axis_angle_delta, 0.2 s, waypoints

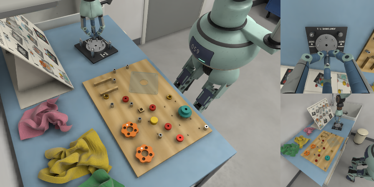R 484 -248 93, 1 0 -100, 34 94 0, 6, tips 0 -10 147, 10 6 146, -10 5 146. Base. Camera 739 479 606, -38 -52 -77, -85 53 6

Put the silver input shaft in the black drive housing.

position: 0.0 -0.6 -2.3; rotation: -0.98 -0.20 -0.06 0.4; gripper: 0.0; thumb: 0.0 0.5 -0.2; index: -0.6 -0.4 -0.3; middle: 0.6 -0.4 -0.3
base: 0.0 0.0 0.0
